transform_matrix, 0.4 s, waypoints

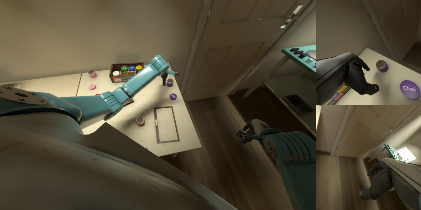R 446 -199 143, 1 0 -100, 99 -10 1, 33, tips 16 14 124, 15 79 125, 6 44 74. L 586 274 103, 4 -7 -100, -87 -49 0, 32, tips 15 -14 124, 15 -80 126, 7 -44 74. Base. Head 31 57. Camera 120 36 621, 46 28 -84, 52 -85 0
right matrix: 0.101 0.995 0.008 0.446 0.995 -0.101 0.000 -0.199 0.001 0.008 -1.000 0.143; gripper: 0.033; thumb: 0.016 0.014 0.124; index: 0.015 0.079 0.125; middle: 0.006 0.044 0.074
left matrix: 0.487 -0.873 0.039 0.586 -0.870 -0.489 -0.067 0.274 0.078 -0.002 -0.997 0.103; gripper: 0.032; thumb: 0.015 -0.014 0.124; index: 0.015 -0.080 0.126; middle: 0.007 -0.044 0.074
base: 0.000 0.000 0.000
head: 0.549 0.999

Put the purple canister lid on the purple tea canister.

right matrix: 0.101 0.995 0.008 0.446 0.995 -0.101 0.001 -0.199 0.001 0.008 -1.000 0.142; index: 0.016 0.079 0.125
left matrix: 0.249 -0.969 0.001 0.575 -0.969 -0.249 -0.010 0.197 0.010 0.001 -1.000 0.083; middle: 0.007 -0.043 0.074
